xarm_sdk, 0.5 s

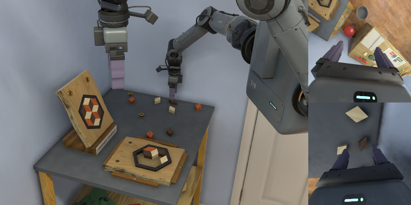R 161 -795 916, 0 0 -100, -38 -93 0, 68. L 530 72 1472, 0 0 -100, 0 100 0, 94. Base. Camera 586 842 1839, -17 -85 -50, -98 18 2
right.set_servo_cartesian([161.0, -794.8, 916.4, 179.9, 0.1, -22.1])
right.set_gripper_position(612)
left.set_servo_cartesian([530.1, 71.9, 1472.2, -180.0, 0.1, -180.0])
left.set_gripper_position(850)
base.move(0.0, 0.0, 0.0)

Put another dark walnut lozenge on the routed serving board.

right.set_servo_cartesian([160.5, -795.1, 875.4, 179.8, 0.0, -21.7])
base.move(0.0, -0.1, 0.0)
